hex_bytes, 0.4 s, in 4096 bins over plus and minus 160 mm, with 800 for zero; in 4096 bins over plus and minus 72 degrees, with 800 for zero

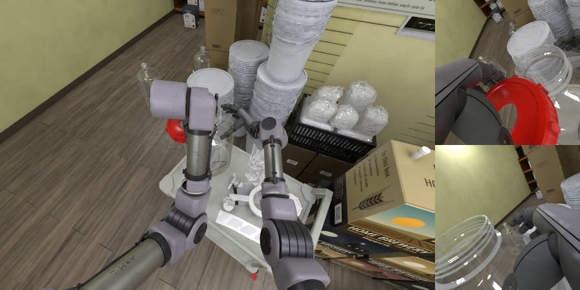R 20 547 482, -90 43 10, 6 -11 99, 96, tips 15 -24 117, 27 117 118, 5 118 118, -17 118 115, -42 113 95. L -100 444 382, 0 100 0, 17 0 -99, 96, tips 15 25 118, 27 -112 120, 5 -117 120, -16 -110 120, -41 -106 100. Base. Head 18 56. Camera 1717, 0 83 56, 100 0 0

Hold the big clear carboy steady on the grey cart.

800800800800800800000800800800800800800800800800800800800800800800800800800800800800000800800800800800800800800800800800800800800800800800800800800
